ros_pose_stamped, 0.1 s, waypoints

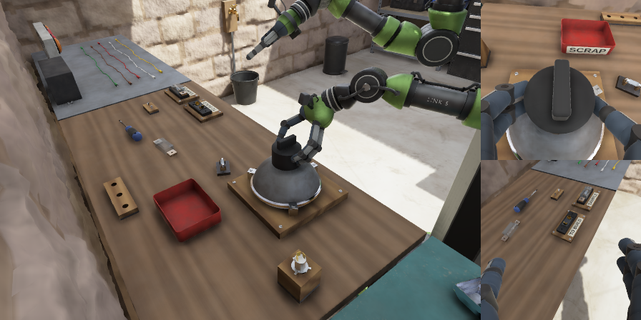R 531 -432 283, 62 -44 -65, -57 -82 0, 126, tips 0 -75 146, 12 74 147, -12 74 147. L 559 -68 140, 71 22 -67, 30 -95 0, 64, tips 0 40 145, 12 -42 147, -12 -42 147. Camera 782 540 589, -13 -79 -59, -98 21 -7
right_pose: {position: {x: 0.5307, y: -0.4317, z: 0.2829}, orientation: {x: 0.866, y: -0.272, z: 0.401, w: 0.128}}
right_gripper: {position: 0.1261}
right_thumb: {thumb_x: 0.0000, thumb_y: -0.0748, thumb_z: 0.1456}
right_index: {index_x: 0.0115, index_y: 0.0737, index_z: 0.1467}
right_middle: {middle_x: -0.0115, middle_y: 0.0736, middle_z: 0.1467}
left_pose: {position: {x: 0.5593, y: -0.0678, z: 0.1401}, orientation: {x: -0.903, y: -0.138, z: -0.401, w: 0.062}}
left_gripper: {position: 0.0643}
left_thumb: {thumb_x: 0.0000, thumb_y: 0.0395, thumb_z: 0.1445}
left_index: {index_x: 0.0115, index_y: -0.0420, index_z: 0.1468}
left_middle: {middle_x: -0.0115, middle_y: -0.0418, middle_z: 0.1465}

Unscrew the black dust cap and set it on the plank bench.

right_pose: {position: {x: 0.5306, y: -0.4305, z: 0.2828}, orientation: {x: 0.865, y: -0.272, z: 0.401, w: 0.128}}
left_pose: {position: {x: 0.5568, y: -0.0665, z: 0.1400}, orientation: {x: -0.883, y: -0.235, z: -0.392, w: 0.106}}
left_gripper: {position: 0.0501}
left_thumb: {thumb_x: 0.0000, thumb_y: 0.0026, thumb_z: 0.1328}
left_index: {index_x: 0.0115, index_y: -0.0126, index_z: 0.1407}
left_middle: {middle_x: -0.0115, middle_y: -0.0126, middle_z: 0.1406}
